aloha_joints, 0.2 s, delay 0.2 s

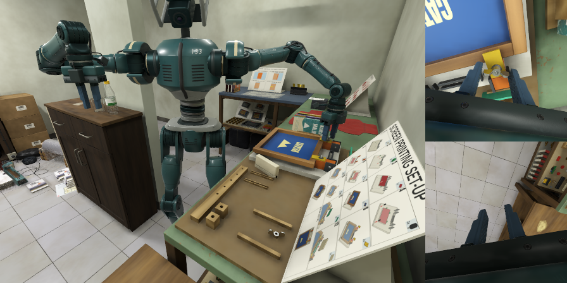R joints 94 63 -74 122 -79 105 -120, 367 -254 293, 1 0 -100, -1 100 0, 29. L joints 74 126 -106 96 97 -60 0, 99 652 90, 0 0 -100, -54 84 0, 45. Torso joints 478. Base. Camera 967 202 450, -90 -9 -42, -9 100 -1
[1.286, 2.192, -1.845, 1.674, 1.698, -1.051, -0.006, 0.41, 1.635, 1.100, -1.295, 2.129, -1.373, 1.827, -2.089, 0.27, 0.478, 0.000, 0.000, 0.000]

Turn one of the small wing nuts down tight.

[1.252, 2.186, -1.834, 1.673, 1.717, -1.036, 0.976, 0.05, 1.637, 1.100, -1.294, 2.128, -1.370, 1.829, -2.089, 0.27, 0.477, 0.000, 0.000, 0.000]
